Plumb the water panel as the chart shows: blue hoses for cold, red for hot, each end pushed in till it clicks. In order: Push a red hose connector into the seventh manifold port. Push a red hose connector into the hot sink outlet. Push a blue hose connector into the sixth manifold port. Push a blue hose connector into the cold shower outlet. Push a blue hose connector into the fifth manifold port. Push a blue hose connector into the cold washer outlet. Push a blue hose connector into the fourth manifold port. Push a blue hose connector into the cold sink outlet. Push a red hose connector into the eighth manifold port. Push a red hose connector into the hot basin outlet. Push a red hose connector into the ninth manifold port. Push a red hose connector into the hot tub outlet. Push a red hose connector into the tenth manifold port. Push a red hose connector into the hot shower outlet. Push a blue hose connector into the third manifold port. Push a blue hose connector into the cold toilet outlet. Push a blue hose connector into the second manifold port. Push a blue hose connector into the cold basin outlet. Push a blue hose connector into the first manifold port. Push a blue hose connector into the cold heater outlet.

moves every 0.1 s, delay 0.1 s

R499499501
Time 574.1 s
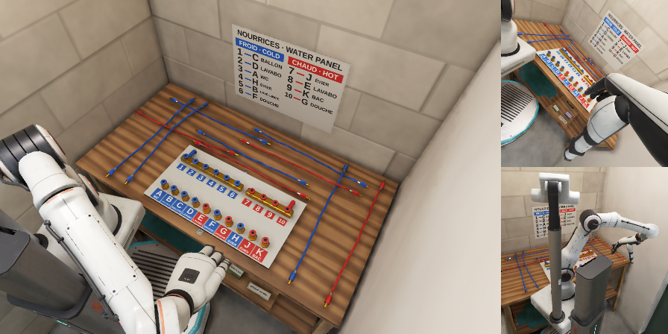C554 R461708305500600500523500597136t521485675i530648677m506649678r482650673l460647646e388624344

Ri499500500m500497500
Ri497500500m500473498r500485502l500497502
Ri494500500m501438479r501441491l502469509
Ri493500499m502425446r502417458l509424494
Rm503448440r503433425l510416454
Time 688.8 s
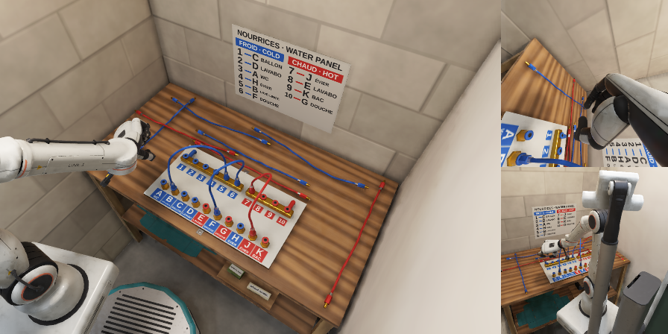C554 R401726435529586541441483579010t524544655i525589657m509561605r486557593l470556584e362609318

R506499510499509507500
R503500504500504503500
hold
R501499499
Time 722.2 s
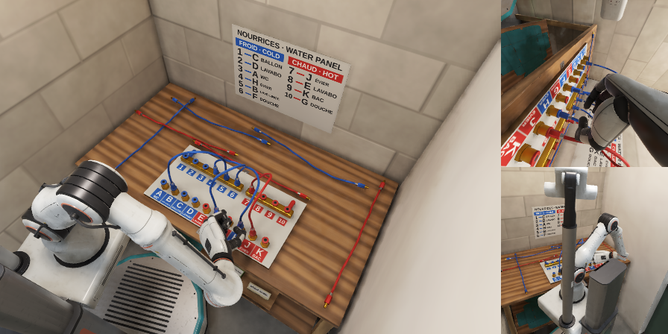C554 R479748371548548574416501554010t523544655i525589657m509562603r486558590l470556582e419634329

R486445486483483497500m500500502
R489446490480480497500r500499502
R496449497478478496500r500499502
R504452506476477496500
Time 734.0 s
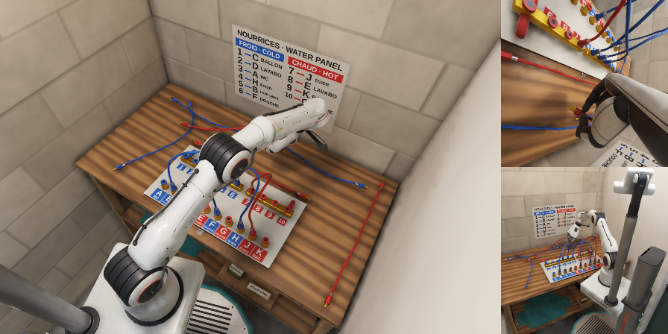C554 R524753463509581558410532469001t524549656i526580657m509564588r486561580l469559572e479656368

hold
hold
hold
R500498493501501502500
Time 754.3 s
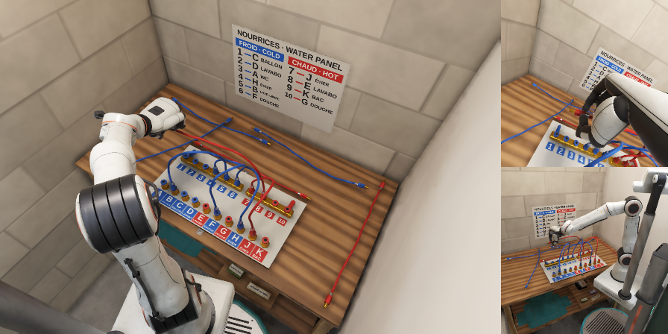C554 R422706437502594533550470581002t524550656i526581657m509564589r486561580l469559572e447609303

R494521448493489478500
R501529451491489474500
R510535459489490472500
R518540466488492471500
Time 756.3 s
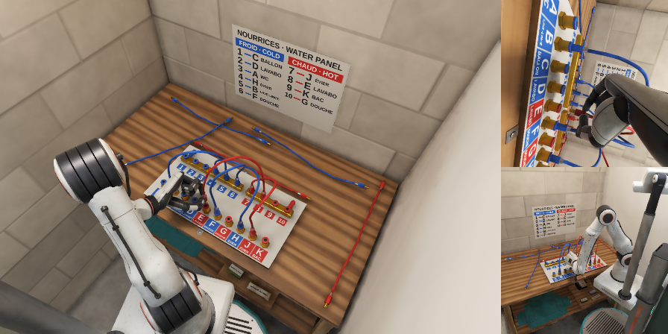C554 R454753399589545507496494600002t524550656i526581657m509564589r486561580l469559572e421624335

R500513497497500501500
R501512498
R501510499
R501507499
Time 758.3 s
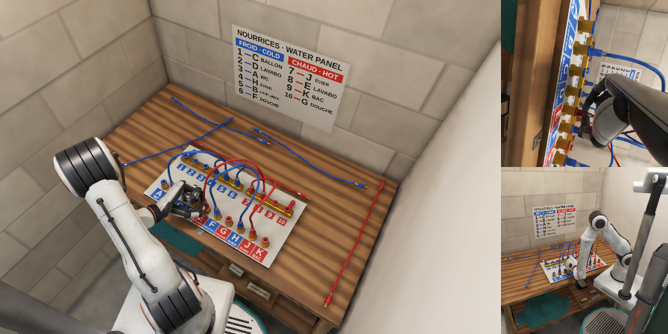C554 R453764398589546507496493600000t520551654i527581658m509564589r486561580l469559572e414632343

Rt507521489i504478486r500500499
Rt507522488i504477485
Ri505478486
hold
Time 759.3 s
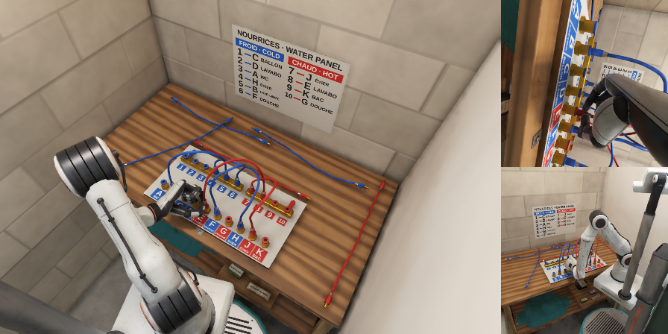C554 R453764398589546506496495600000t520551655i526581658m509564589r486561579l469559572e415631342

R501502500
R501507500i504477485
hold
R501503499
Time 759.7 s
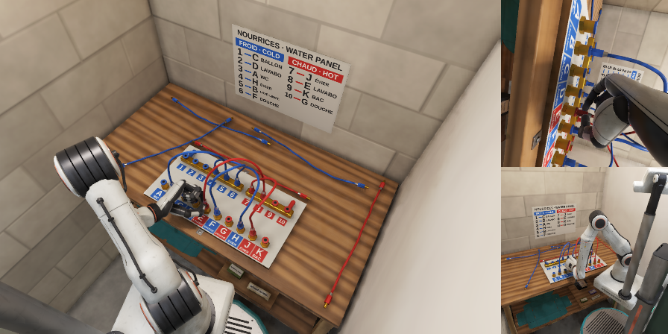C554 R453764398589545507495494600000t519551654i527581658m509564589r486561579l469559572e415631343

R502501499
hold
hold
Rt506518491i503482489
R501503499t502506498i501493497
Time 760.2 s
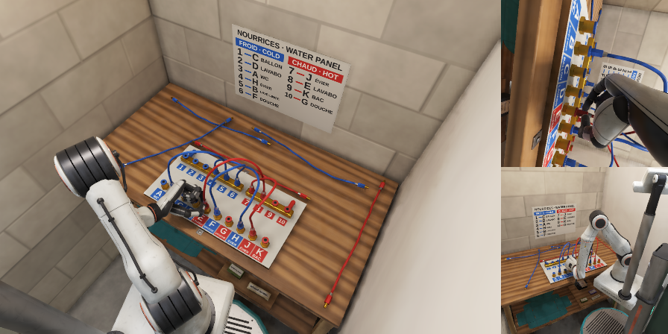C554 R453764398589546507496494600000t519551654i527581658m509564589r486561579l469559572e415631342

Rt499499500i498500500
R500504499t499498500i496501500
R499500499t501497500i499503500
R496495498i500504500
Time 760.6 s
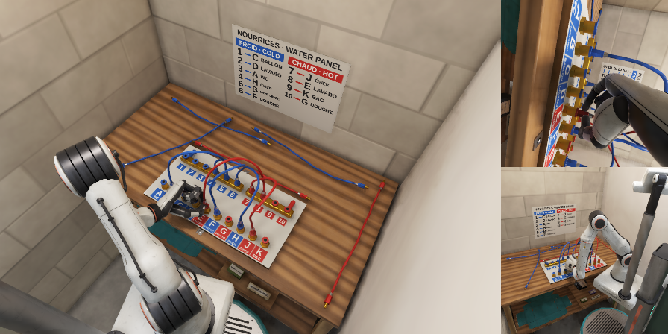C554 R453765398589546507496494600001t519550655i527581658m509564589r486561579l469559572e414632343

R490490497t502495500i499507499m500499505r500498503l501498503
R484487494499500501500t503496500m500497510r500499505l500498505
R475482490497499502500t503497500m500497511r500496507l501497505
R467478485496498504500t503499500i499500499m500500508r500498508l501498506
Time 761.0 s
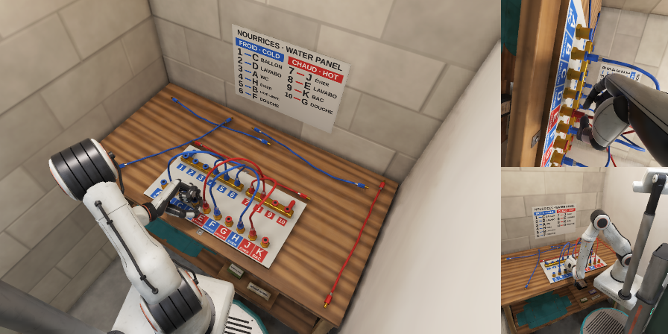C554 R449761397588546507495495600009t521545654i526588657m509563594r486560583l469558575e414629339

R460475484497497508500m500501506r500500505l500500505
R456472488498496511500r500500506l500500504
R455468498501494514500m500500503r500500503
R458466510504494517500r500500503l501500502
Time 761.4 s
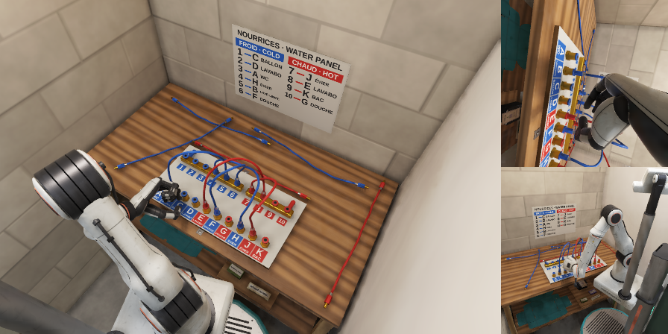C554 R431751391583556510490498599010t524544654i525589657m509562604r486558591l469556582e419619322

R466464523509494518500r500500501l501500502
R473461534513495518500
R483461541514496517500
R491460545516496517500
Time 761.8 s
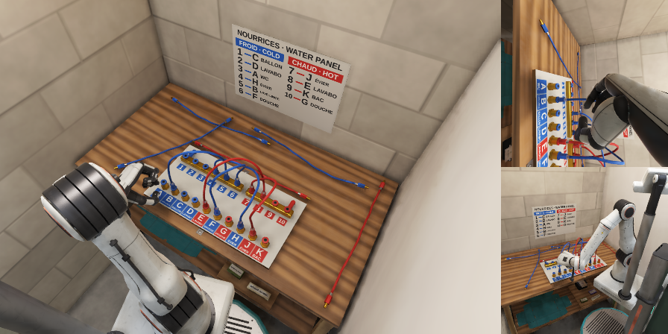C554 R414737400565572524483483597010t524544654i525589657m509562605r486557594l470556584e432612311

R499461547517496516500
R505462547517496515500
R513462548517497515500
R520464547516497515500
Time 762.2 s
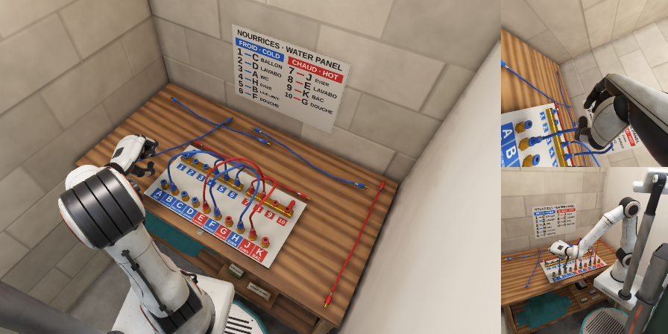C554 R411721421545578544485458590010t524544654i525589657m509562605r486557594l470556584e440610307

R527469544515497515500
R534473542513497514500
R541479538511498513500
R547485532508499513500
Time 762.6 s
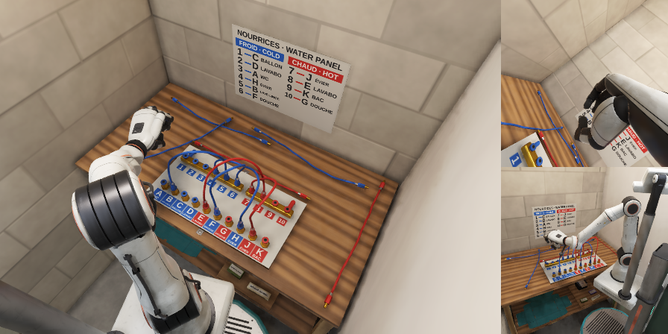C554 R420707442526576560493440580010t524544654i525589657m509562605r486557594l470556584e445610307

R552493525505499512500
R558499520503500511500
R561505513501501511500
R563509508499502511500
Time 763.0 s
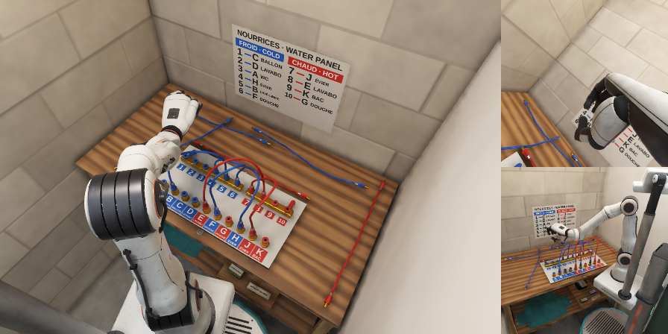C554 R440704455512575565503435576010t524544654i525589657m509562605r486557594l470556584e448610310

R564512504497503510500
R564514500496504510500
R564514497496505510500
R565515494496505510500
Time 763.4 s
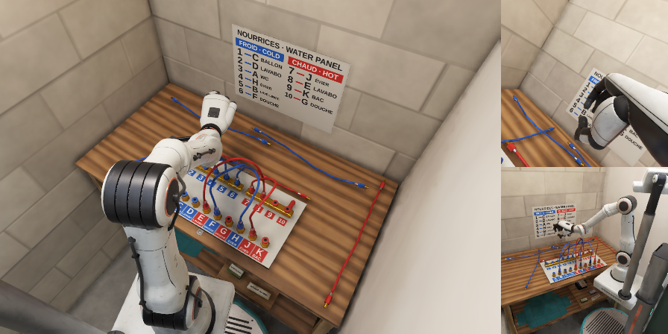C554 R466709458501579561516440578010t524544654i525589657m509562605r486557594l470556584e453611315

R562514492496503509500
R560515491495503509500
R558516489494502509500
R553517488493501509500
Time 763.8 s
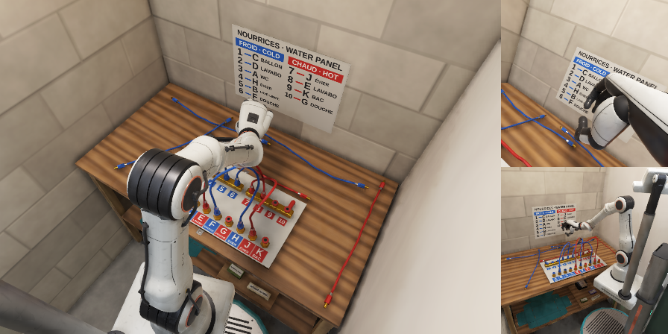C554 R493716456491583555528449582010t524544654i525589657m509562605r486557594l470556584e462614321

R550521484492501509500
R549526481490500509500
R545529478489500509500
R544532474487501508500
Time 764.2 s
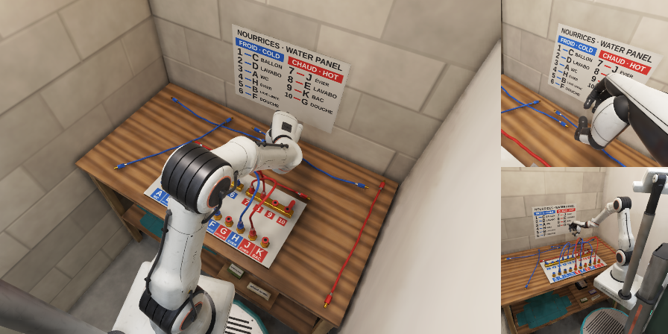C554 R515726450479587544533464587010t524544654i525589657m509562605r486557594l470556584e474618327

R542534471487502507500
R540535469486503506500
R537536467486504505500
R536535467486504504500
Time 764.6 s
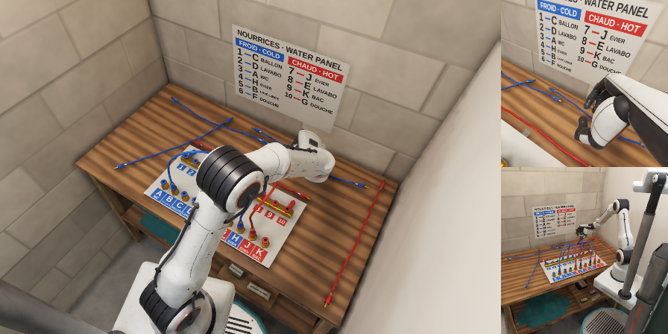C554 R533742437468591527538487591010t524544654i525589657m509562605r486557594l470556584e488626332

R535536465486505503500
R533535465487505502500
R528534467488505502500
R522530473490505501500
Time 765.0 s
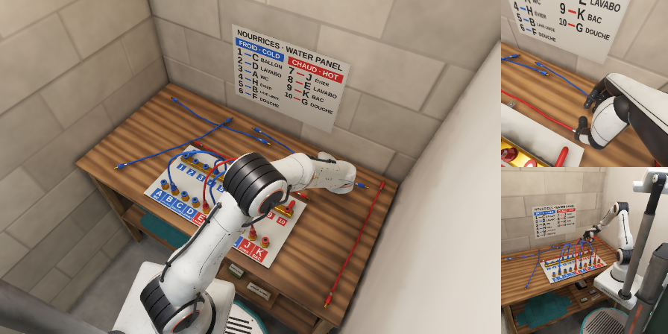C554 R549758421463592510545508589010t524544654i525589657m509562605r486557594l470556584e499634333

R513525482492504500500
R506519490495502499500
R499511497497501498500
R495505501
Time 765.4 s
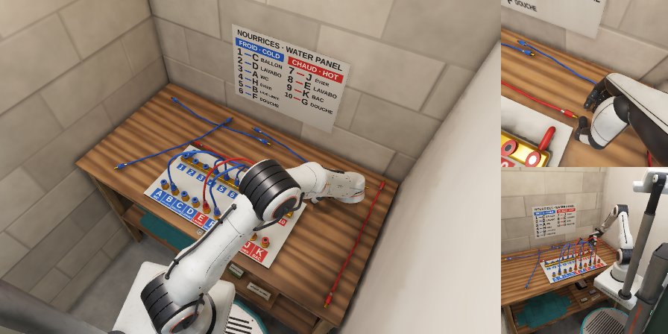C554 R556770412461592502549519585010t524544654i525589657m509562605r486557594l470556584e505640334

R496501501
hold
R499499499
hold
hold
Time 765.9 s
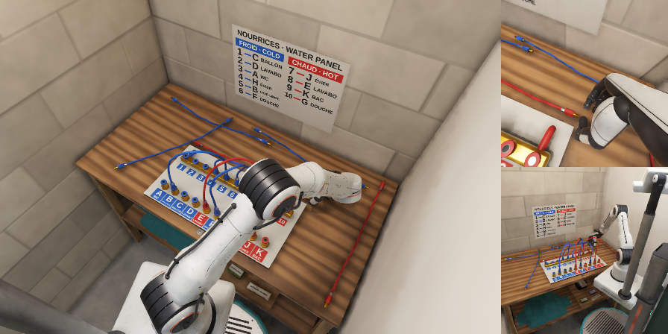C554 R556772413462593501550520584010t524544654i525589657m509562605r486557594l470556584e505640335

hold
R498498499
R497498499
hold
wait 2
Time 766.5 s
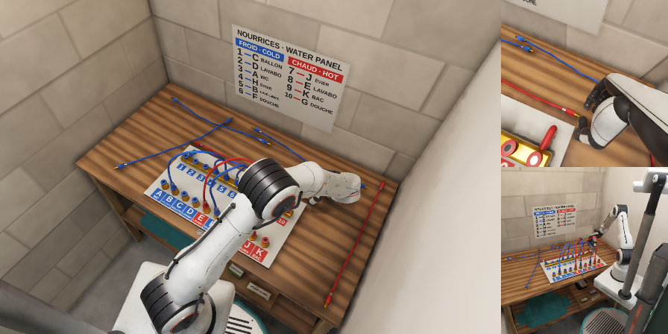C554 R555772413462593501550520584010t524544654i525589657m509562605r486557594l470556584e504639335

R496501501
R492504503
R488508505
R486510507500501500500
R487511506
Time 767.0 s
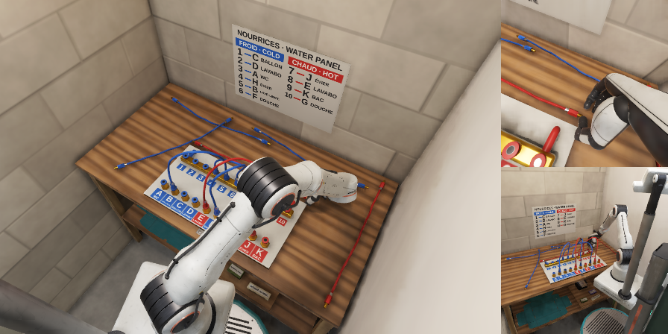C554 R552774414462593501550520584010t524544654i525589657m509562605r486557594l470556584e504640336

R492510503
R496507501500500500500
R498504501
R499501500
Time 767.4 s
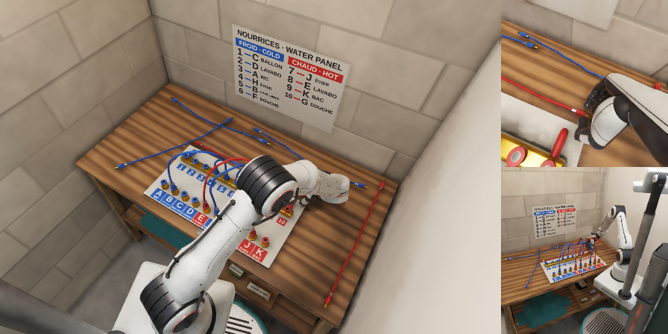C554 R549779416462593500551520584010t524544654i525589657m509562605r486557594l470556584e504641339

hold
R499499499
hold
Rt500503500i500497500
Rt500505500i500495500
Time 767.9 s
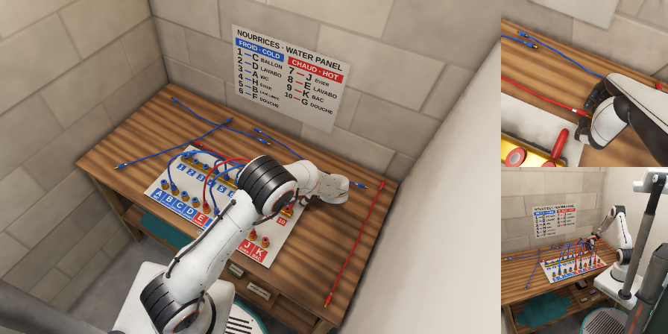C554 R549780416462593500551520584010t524544654i525589657m509562605r486557594l470556584e504642339

R500499499
Rt500503500i501495500
Rt500502500i501495500
Rt500502500i501495500
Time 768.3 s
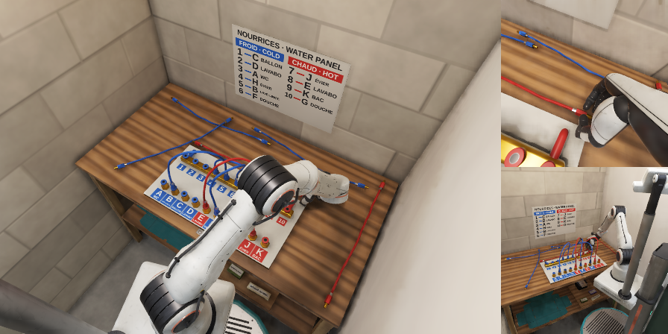C554 R549780416462593500551520584002t524549654i525584657m509562605r486557594l470556584e504642339

Rt500499500i500498500
Rt501507496i501492495m500500498r500500498l500500499
Rt502516492i503485491m500499495r500500496l500500496
Rt503523488i504479486r500500496l501501496
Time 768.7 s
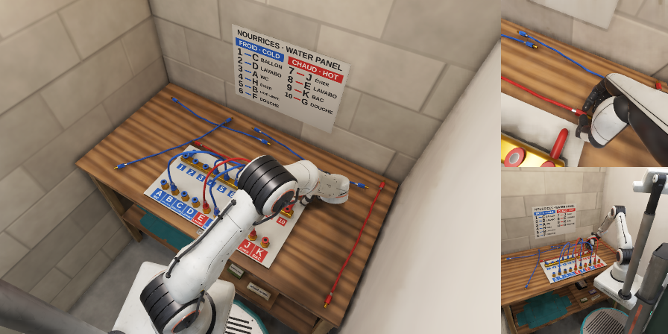C554 R549780416462593500551520584001t524549655i526581657m509562605r486557593l470556584e504642339

Rm500500495r500500496l501501496
Rt504525487i503478487m500500495r500500496l501501497
Rm500500496r500500496l501501497
Rm500500496r500501496l500501497
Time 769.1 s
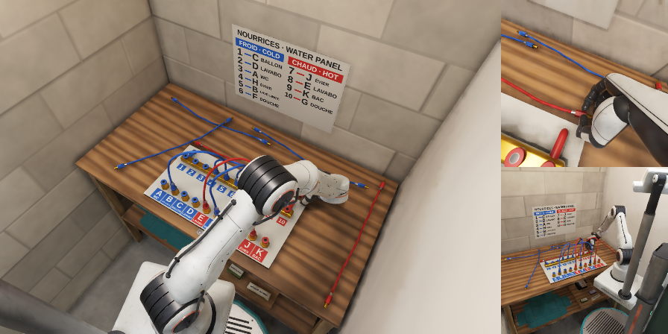C554 R549780416462593500551520584000t523549655i528580656m509562598r486557588l470557579e504642339

Rm500500496r499501496l500501497
Rm500500496r499501496l500501497
Rm500501496r499501497l500501497
hold
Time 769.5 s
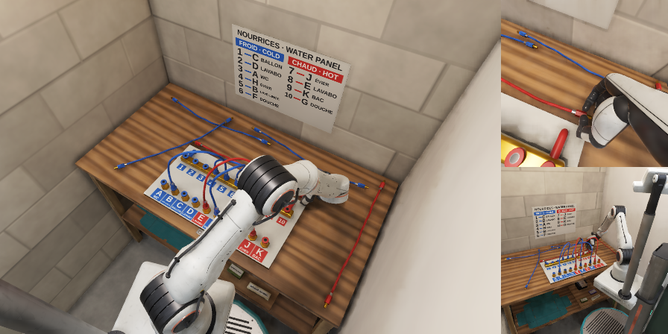C554 R549780416462593500551520584000t523549656i526580657m509561592r486558583l469558575e504642339

Rt506526485m500502498r500502498
R499499499
R501497498500502500500
R505496497500504500500
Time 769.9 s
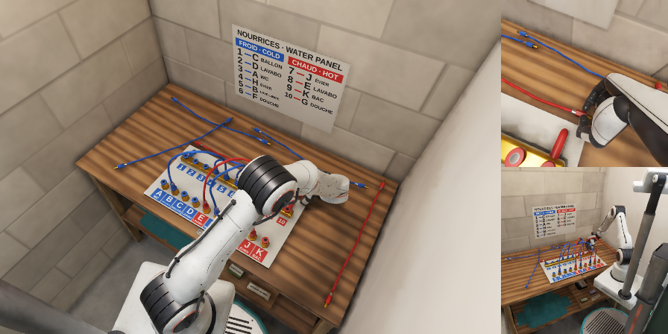C554 R549780416462593500551520584001t523549656i526580657m509564589r486560580l469559573e504642339

R512494493500506500500
R518493487500508500500
R524493481500508500500
R526496478500508500500
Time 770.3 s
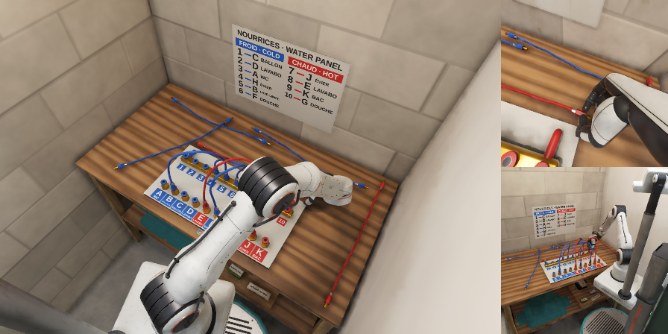C554 R554778413462592504558521579001t524549656i526580657m509564589r486560580l469559573e505641337

R526497474500509499500
R523498470500510499500
R518499467500512500500
R513500465500514500500
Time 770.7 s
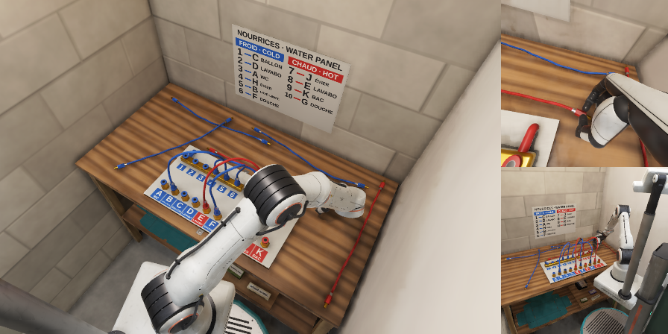C554 R566777403463592509568520570001t524549656i526580657m509564589r486560580l469559573e508640331

R508501465500515499500
R504502465499514499500
R500504470499512500500
R499504475499510500500
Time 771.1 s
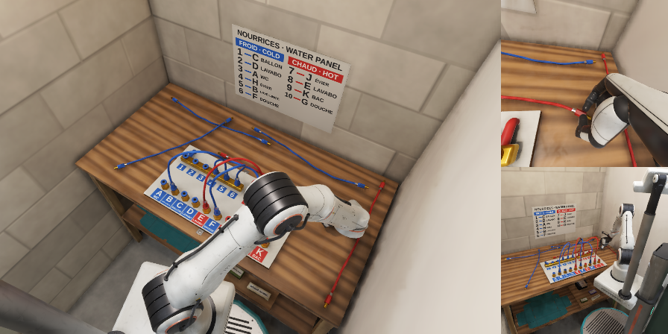C554 R571777388466592518582520554001t525549656i526580657m509564589r486560580l469559573e507636324

R498504485499506500500
R499503492499504500500
R499501497
hold
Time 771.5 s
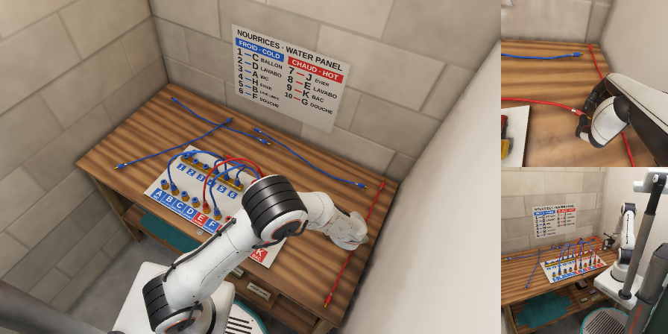C554 R571779381468592521588520544001t525549656i526580657m509564589r486560580l469559573e506634321

hold
hold
Ri504479488r499501499
Rt503520489i503484491r500501499
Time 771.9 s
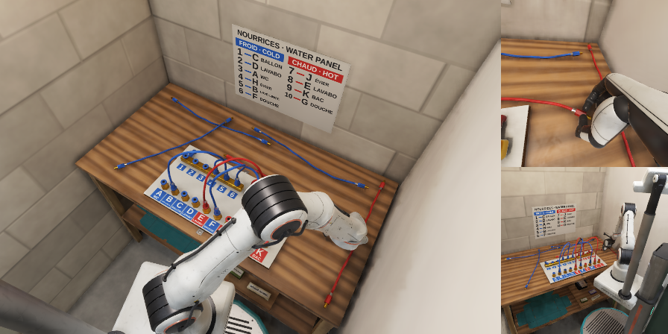C554 R571779381468592521588521543001t525549656i526580657m509564589r486560580l469559573e506634321

Rt501507497i501494497
Rt500499500i500500499r500499500
Rt500498500i500501500
Rt500497500i500502500
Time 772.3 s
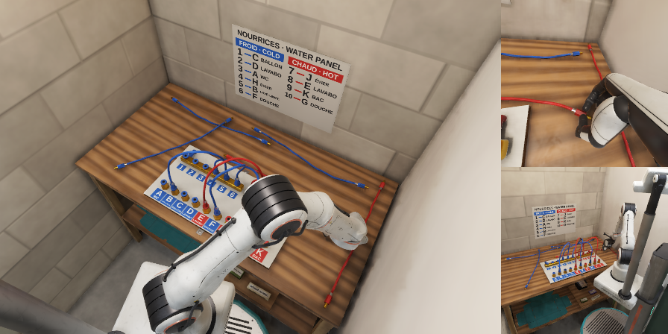C554 R571779381468593521588521544001t525549656i526580657m509564589r486560580l469559573e506634321

Rt500497500i500503500
Rt500495500i499508500m500499506r500499505l501498504
Rt500497499m500499508l500498504
Rt500499499m500500508r500496506l501497505
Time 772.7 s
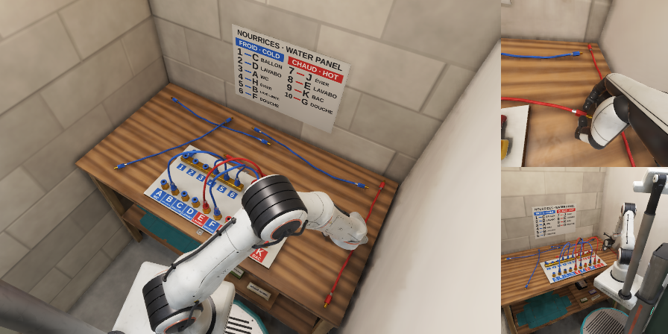C554 R571779381468593521588521544007t524545656i526585657m509563591r486559581l469558574e506634321

Ri500501500m500500508r500499508l501499506
Rm500499507l501499505
Rm499499506r500501505l500500505
Rr500500503
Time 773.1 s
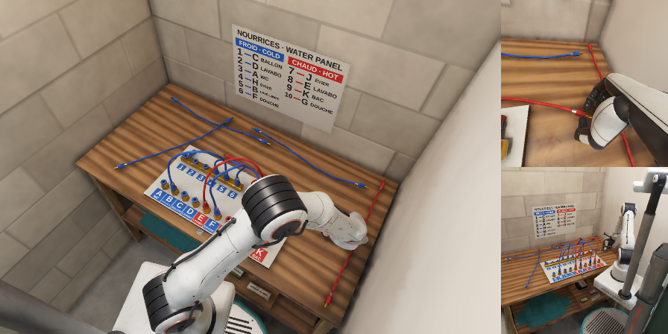C554 R571779381468593521588521544010t524544655i525589657m509562602r486557591l470556581e506634321

R499498500
R499497499
R499492499
R499486500
